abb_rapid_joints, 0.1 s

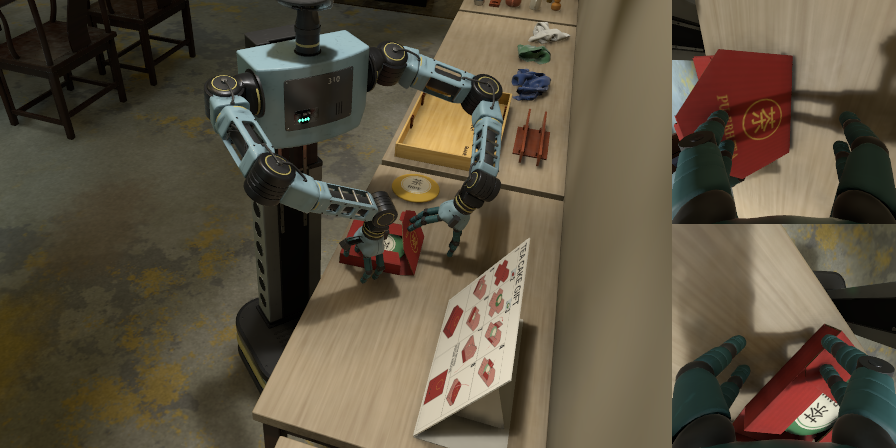R joints 78 6 -114 85 -88 70 79, 346 10 40, -22 -8 -97, -98 0 22, 78, tips 19 -47 131, 19 47 131, -19 50 131, -19 -47 131. L joints 62 58 -86 97 -78 76 78, 381 216 84, -34 -33 -88, 62 63 -47, 112, tips 19 66 131, 19 -66 131, -19 -66 131, -19 66 131. Torso joints 772. Base. Camera 1360 -659 1157, -67 39 -63, 48 87 2
T_ROB_R: MoveAbsJ [78.3,6.3,-114.3,85.3,-87.8,70.2,78.5], vmax, fine, tool0;
T_ROB_R: g_MoveTo 77.9;
T_ROB_R: Set_thumb [18.6,-47.2,130.8];
T_ROB_R: Set_index [18.6,46.9,130.8];
T_ROB_R: Set_middle [-18.6,49.5,130.8];
T_ROB_R: Set_ring [-18.6,-47.4,131.1];
T_ROB_L: MoveAbsJ [61.9,58.3,-86.4,96.6,-78.4,76.1,77.7], vmax, fine, tool0;
T_ROB_L: g_MoveTo 111.7;
T_ROB_L: Set_thumb [18.6,65.8,130.9];
T_ROB_L: Set_index [18.6,-66.2,131.1];
T_ROB_L: Set_middle [-18.6,-65.8,131.3];
T_ROB_L: Set_ring [-18.6,65.9,131.2];
Set_torso [772.0];
Set_base [0.0,0.0,0.0];

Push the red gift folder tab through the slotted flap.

T_ROB_R: MoveAbsJ [78.3,5.6,-115.3,85.5,-89.5,69.7,80.6], vmax, fine, tool0;
T_ROB_R: g_MoveTo 77.4;
T_ROB_R: Set_thumb [18.6,-47.3,130.8];
T_ROB_R: Set_middle [-18.6,30.5,131.8];
T_ROB_R: Set_ring [-18.6,-47.2,131.2];
T_ROB_L: MoveAbsJ [57.9,56.8,-87.4,97.9,-77.3,72.2,78.2], vmax, fine, tool0;
T_ROB_L: Set_thumb [18.5,65.8,130.9];
T_ROB_L: Set_index [18.6,-66.2,130.6];
T_ROB_L: Set_middle [-18.6,-66.5,130.5];
T_ROB_L: Set_ring [-18.6,65.7,131.5];
Set_base [-0.1,-0.1,0.0];
